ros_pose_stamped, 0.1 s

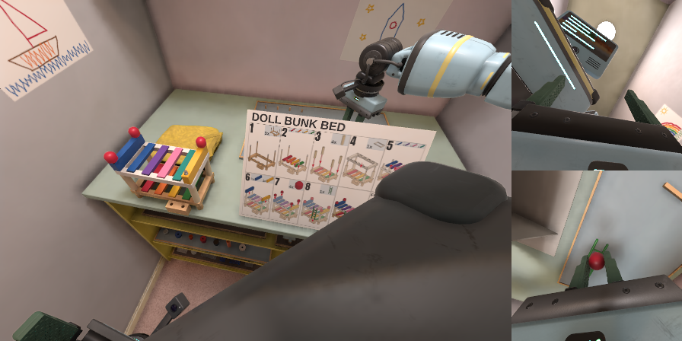R 459 -551 145, 0 0 -100, 100 -1 0, 26. L 224 92 306, 0 -20 98, 77 63 13, 110. Base. Head -30 50. Camera 160 -39 549, 56 -32 -76, -50 -87 0
right_pose: {position: {x: 0.4595, y: -0.5514, z: 0.1447}, orientation: {x: -0.711, y: -0.703, z: -0.001, w: 0.001}}
right_gripper: {position: 0.0263}
left_pose: {position: {x: 0.2240, y: 0.0917, z: 0.3058}, orientation: {x: 0.091, y: 0.040, z: -0.420, w: 0.902}}
left_gripper: {position: 0.1100}
base: {forward: 0.0000, left: 0.0000, turn_left: 0.000}
head: {pan: -0.525, tilt: 0.871}

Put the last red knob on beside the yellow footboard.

right_pose: {position: {x: 0.5017, y: -0.5065, z: 0.1567}, orientation: {x: -0.620, y: -0.784, z: -0.001, w: 0.001}}
right_gripper: {position: 0.0005}
left_pose: {position: {x: 0.2248, y: 0.0922, z: 0.3058}, orientation: {x: 0.091, y: 0.041, z: -0.420, w: 0.902}}
base: {forward: 0.0003, left: 0.0000, turn_left: 0.000}
